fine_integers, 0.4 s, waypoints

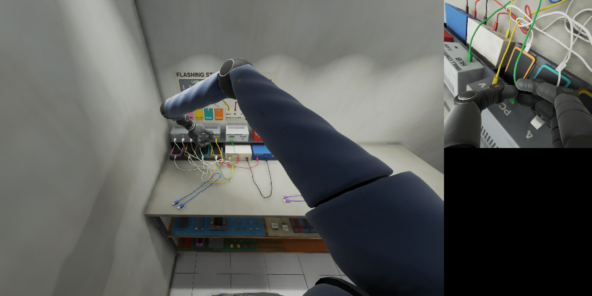R 957 -41 128, 20 -50 -84, -21 82 -54, 0, tips 0 -11 159, 15 6 159, -15 8 161. Base. Camera 143 -15 761, 75 -12 -65, -15 -99 0
95665,-4055,12771,-3900,28656,-8275,0,0,-1123,15921,1517,597,15937,-1517,827,16052,0,0,0

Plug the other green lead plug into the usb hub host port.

95508,-4071,12698,-3849,28657,-8294,0,0,-808,15764,1517,419,15809,-1517,508,15907,-1,0,-1
